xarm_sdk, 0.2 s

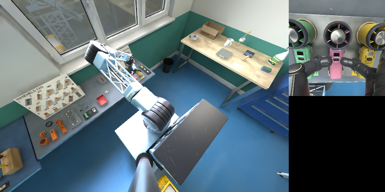R 718 -284 58, 1 -4 -100, -1 -100 4, 18, tips 0 -23 158, 30 117 163, 0 18 160, -30 116 164. Camera -11 160 1025, 36 -32 -88, -67 -75 0
arm.set_servo_cartesian([717.9, -283.9, 57.7, 177.5, -0.4, -0.5])
arm.set_gripper_position(98)
arm.move_thumb(0.0, -22.8, 157.8)
arm.move_index(30.3, 117.3, 163.4)
arm.move_middle(0.0, 18.0, 159.8)
arm.move_ring(-30.3, 116.0, 163.8)

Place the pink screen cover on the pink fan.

arm.set_servo_cartesian([718.1, -283.9, 56.2, 177.7, -0.3, -0.3])
arm.set_gripper_position(108)
arm.move_thumb(0.0, -23.8, 157.7)
arm.move_index(30.3, 118.2, 163.0)
arm.move_middle(0.0, 19.1, 159.8)
arm.move_ring(-30.3, 116.4, 163.6)
